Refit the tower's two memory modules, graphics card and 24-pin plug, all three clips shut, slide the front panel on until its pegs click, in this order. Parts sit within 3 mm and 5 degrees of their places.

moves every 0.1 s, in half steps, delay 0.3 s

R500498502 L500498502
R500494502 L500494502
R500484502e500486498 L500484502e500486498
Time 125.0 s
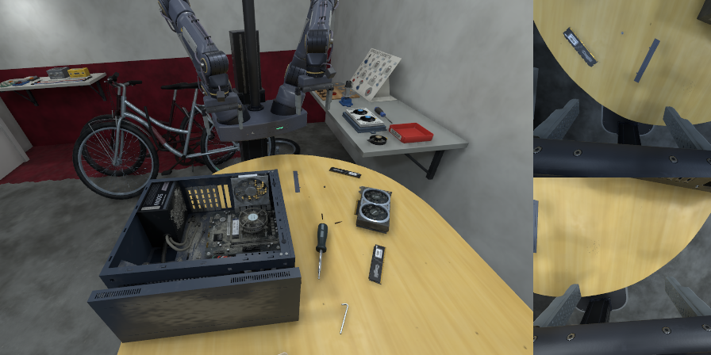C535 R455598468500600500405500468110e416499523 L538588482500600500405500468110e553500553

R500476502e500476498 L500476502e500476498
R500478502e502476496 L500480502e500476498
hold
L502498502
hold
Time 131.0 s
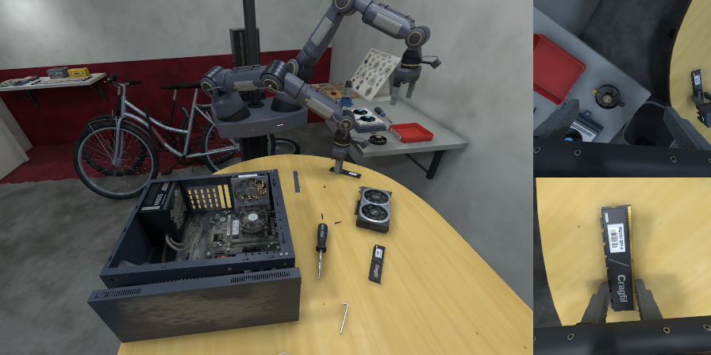C535 R569657481500600500452500412032e503558497 L633592512500600500422500438110e576504559

R488432499506500497500 L413492467482488514460
R474422495517502492500 L400492462480486518460
R462418495527504489500 L394492459479484522460
R451414490536506486500 L390492457479484524500
R447414492540506485500 L392490457479484522500
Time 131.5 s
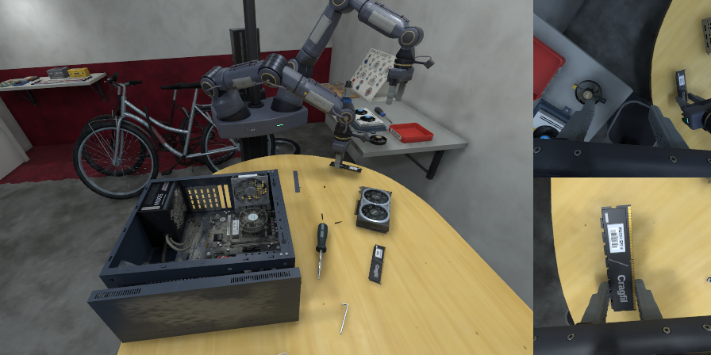C535 R568648481501600502452502413032e500551496 L621592507493599492426489434065e573501563

R445414491542504485500 L394490459481486522500
R443412489542504485500 L390490459481486524500
R443412489544504485500 L392490459481486526500
R443414489542504485500 L396488459481486524500
R447416490540504487500 L396490459483486524500
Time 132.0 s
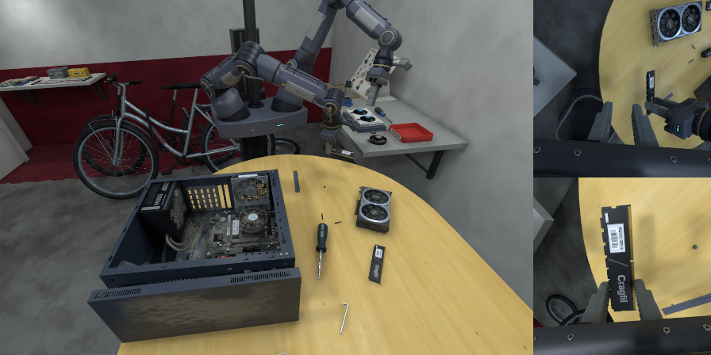C535 R558628479512595528450530419032e479540481 L596590497478594474439466429025e568498570

R451424492538504488500e439514473 L396490461483488526500
R463442492529502491500 L402494462485490524500
R474462495517502494500 L416502462487492521500
R490480501508500497500 L436514464490494513500
R496494502 L453528468
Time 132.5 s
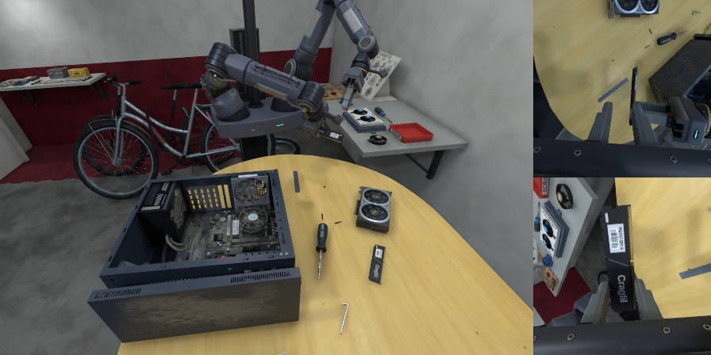C535 R543604476527574562454566441032e458539472 L565588485461580454461441430025e566496573

L465534470498500502500
L475534475
L482524482
R498498502 L487516490
L494506497
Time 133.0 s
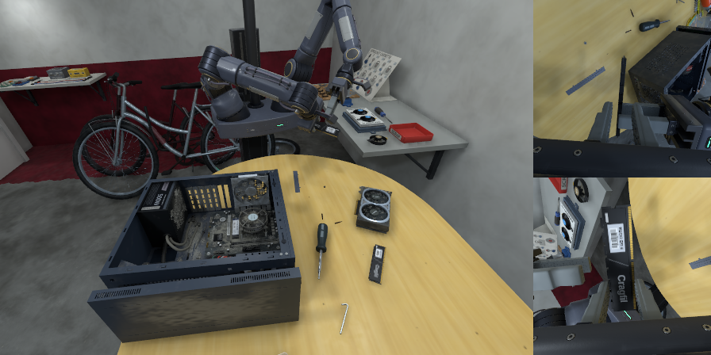C535 R539599475529567568456572447032e455540471 L550593475456573447470433432025e568498565

L498500500
hold
hold
hold
B506500499
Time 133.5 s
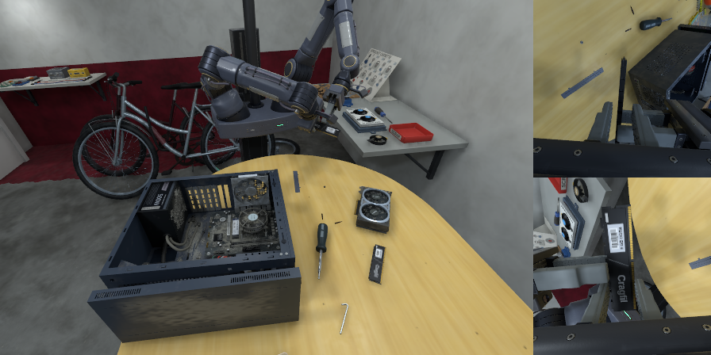C535 R539599475529568568456572447032e455540471 L547597472456572447471432432025e570500560

B517499497
B529498496
B540498494
L498500500 B550497493
B557497491
B562497491
